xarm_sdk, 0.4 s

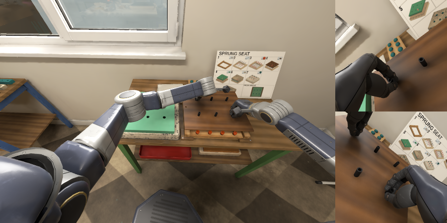R 571 -250 105, 13 3 -99, 98 15 13, 1, tips 16 39 124, 24 56 125, 6 54 125, -10 42 56, -22 42 51. L 663 -56 106, 12 3 -99, -98 -15 -12, 0, tips 16 -38 124, 23 -48 125, 6 -56 126, -10 -43 56, -22 -42 51. Base. Head 11 50. Camera 110 12 611, 63 13 -77, 19 -98 0
right.set_servo_cartesian([571.1, -250.2, 104.5, 172.5, -0.4, 98.9])
right.set_gripper_position(8)
right.move_thumb(16.0, 39.1, 124.0)
right.move_index(24.0, 55.9, 125.4)
right.move_middle(5.6, 54.1, 125.1)
right.move_ring(-10.0, 42.0, 56.0)
right.move_little(-21.8, 41.9, 50.5)
left.set_servo_cartesian([662.9, -55.9, 105.9, -172.9, 0.5, -81.4])
left.set_gripper_position(0)
left.move_thumb(15.7, -37.8, 123.9)
left.move_index(23.0, -47.9, 124.7)
left.move_middle(5.7, -56.4, 125.9)
left.move_ring(-10.0, -43.2, 55.6)
left.move_little(-21.8, -41.7, 51.0)
base.move(0.0, 0.0, 0.0)
head.move(11.2, 49.8)

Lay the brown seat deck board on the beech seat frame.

right.set_servo_cartesian([572.3, -256.9, 87.3, 172.5, 0.0, 98.5])
right.set_gripper_position(0)
right.move_thumb(16.8, 51.7, 119.9)
right.move_index(22.5, 50.1, 123.4)
right.move_middle(5.4, 47.6, 122.5)
right.move_ring(-10.5, 41.5, 56.7)
right.move_little(-21.4, 41.9, 50.4)
left.set_servo_cartesian([664.7, -61.6, 89.0, -172.7, 0.2, -81.4])
left.move_thumb(14.7, -49.8, 118.9)
left.move_index(22.7, -46.5, 123.5)
left.move_middle(5.7, -45.4, 119.9)
left.move_ring(-10.1, -43.5, 55.3)
left.move_little(-21.3, -41.2, 51.7)
base.move(0.0, 0.1, 0.0)
